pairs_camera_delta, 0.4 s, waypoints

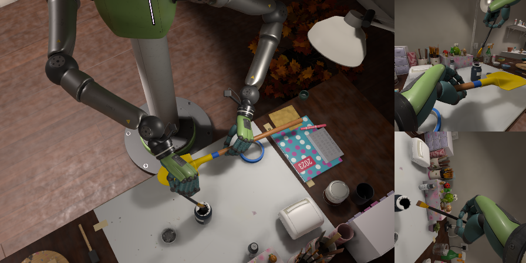R -41 191 1129, -7 94 34, 92 19 -35, 0, tips 18 36 107, 19 53 108, 7 45 63, -10 43 56, -22 42 51. L 109 69 1405, -54 77 33, -32 -55 77, 7, tips 16 -34 124, 21 -61 125, 4 -50 126, -12 -50 121, -27 -52 109. Camera 1387, -3 -46 -89

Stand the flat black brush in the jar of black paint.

R: position x=+52 y=+1 z=+5 rotation rx=-9.8 ry=-17.1 rz=-7.9 thumb thumb_x=+1 thumb_y=+10 thumb_z=-5 index index_x=+2 index_y=-10 index_z=-6 middle middle_x=+0 middle_y=+0 middle_z=+1 ring ring_x=+0 ring_y=+0 ring_z=+0 little little_x=+0 little_y=+0 little_z=+0 | L: position x=+0 y=+0 z=+0 rotation rx=+0.0 ry=+0.2 rz=+0.4 grip=-6 thumb thumb_x=+1 thumb_y=-12 thumb_z=-4 index index_x=+0 index_y=+8 index_z=-2 middle middle_x=+0 middle_y=+3 middle_z=-2 ring ring_x=+0 ring_y=+0 ring_z=+0 little little_x=+0 little_y=+0 little_z=+0
